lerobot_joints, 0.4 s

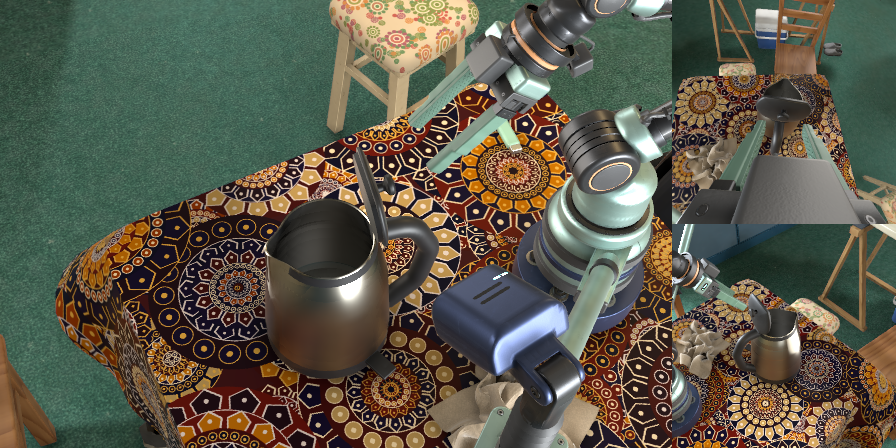R joints -40 -62 135 69 -6, 190 159 1145, 47 39 -79, 71 -71 7, 50. Camera -9 736 1844, 27 -51 -82, -88 -48 0
{"j1.pos": -39.9, "j2.pos": -62.4, "j3.pos": 135.2, "j4.pos": 69.4, "j5.pos": -6.5, "grip.pos": 63}

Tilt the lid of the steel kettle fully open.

{"done": true}
